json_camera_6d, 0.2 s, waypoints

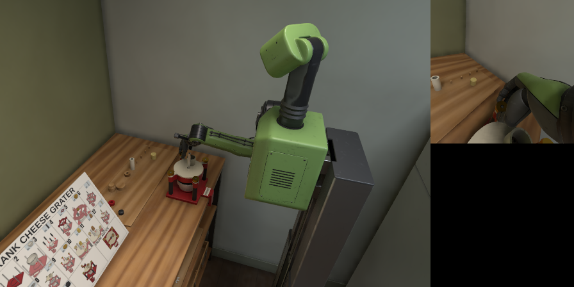R -153 47 1433, -34 77 54, -5 -59 81, 20, tips 11 29 123, 24 63 125, 5 65 125, -10 43 56. Base. Camera 1849, 9 -83 -56
{"arm": {"position": [-0.153, 0.047, 1.433], "rotation": [-0.941, -0.246, -0.234, -0.048, -0.588, 0.808], "gripper": 0.020, "thumb": [0.011, 0.029, 0.123], "index": [0.024, 0.063, 0.125], "middle": [0.005, 0.065, 0.125], "ring": [-0.010, 0.043, 0.056]}, "base": [0.000, 0.000, 0.000]}

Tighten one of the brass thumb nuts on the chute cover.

{"arm": {"position": [-0.152, 0.046, 1.435], "rotation": [-0.940, -0.253, -0.229, -0.038, -0.589, 0.807], "gripper": 0.007, "thumb": [0.011, 0.028, 0.123], "index": [0.024, 0.064, 0.125], "middle": [0.005, 0.066, 0.125], "ring": [-0.010, 0.042, 0.056]}, "base": [0.000, 0.000, 0.000]}
